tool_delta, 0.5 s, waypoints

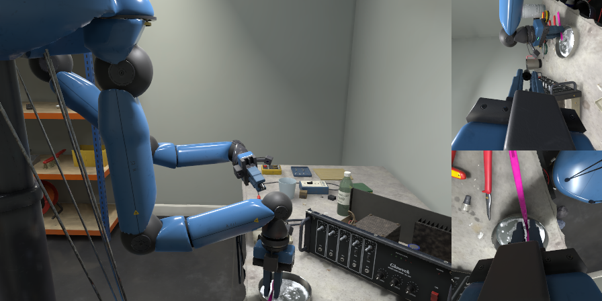R 115 604 793, -2 100 -7, -94 0 33, 14. L 102 413 1038, 31 18 -94, 15 96 23, 18. Base. Camera 1393, 0 28 96, 100 0 0

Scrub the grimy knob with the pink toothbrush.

R500499488502496500517 L500499501500500516482 B500500500
